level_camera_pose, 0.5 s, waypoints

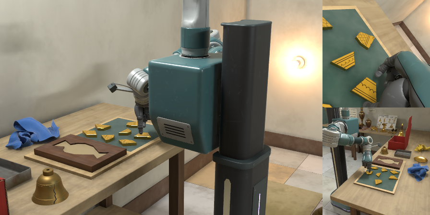R -72 516 1474, 0 100 0, 13 0 99, 34, tips 15 13 125, 15 81 125, 6 44 75, -10 40 66, -22 39 60. Base. Camera 571, 0 29 96, 100 1 0
R482629618500600500513500599034t500500500i500500500m500500500r500500500l500500500 B500500500

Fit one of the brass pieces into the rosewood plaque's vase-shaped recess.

R483635620500600500514500599031t500503500i500497500m500499500r500500499l500500499
